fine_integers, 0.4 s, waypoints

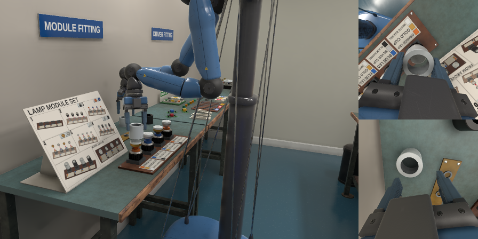R 559 -196 890, 0 0 -100, -95 -31 0, 74. L 273 279 959, -15 21 -97, 80 60 0, 58. Base. Camera -236 1381 1314, 28 -93 -25, -95 -30 4
55887,-19571,89012,25405,-18431,42,7400,27340,27947,95924,-13012,-25974,-1702,5832,0,0,0

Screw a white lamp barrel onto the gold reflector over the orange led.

57922,-21139,88660,24672,-19469,-13,7400,27325,27952,95947,-13032,-25968,-1705,4722,-16,79,3
